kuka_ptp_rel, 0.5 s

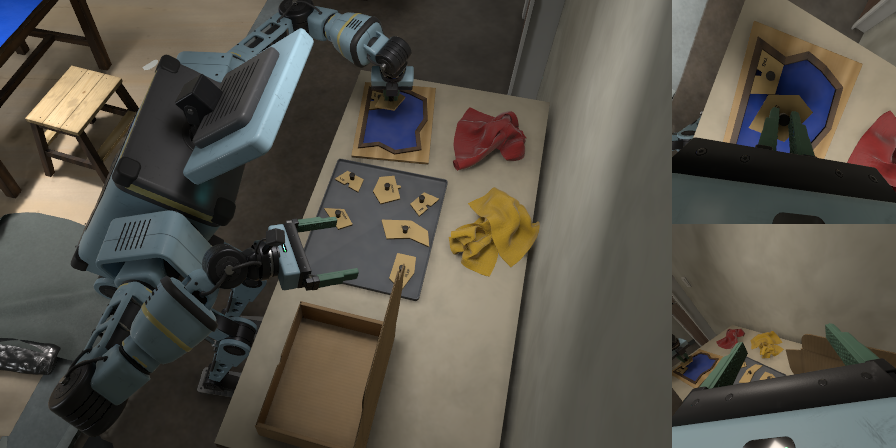R joints 52 104 19 137 82 -39 -136, 456 -272 1210, 89 41 -21, 42 -91 4, 110. L joints 123 66 -87 101 -103 104 126, 506 456 892, -2 30 -95, 100 6 0, 15. Torso joints 333. Base. Camera 559 -896 2180, -10 57 -82, 99 12 -3

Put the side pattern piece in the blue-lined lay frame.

R: PTP_REL {A1 0.08, A2 -0.13, A3 -0.07, A4 0.01, A5 0.01, A6 -0.08, A7 -0.09}
L: PTP_REL {A1 -3.01, A2 -0.27, A3 -0.04, A4 -13.14, A5 -1.37, A6 -2.77, A7 -0.07}
L: GRIP(12.8)
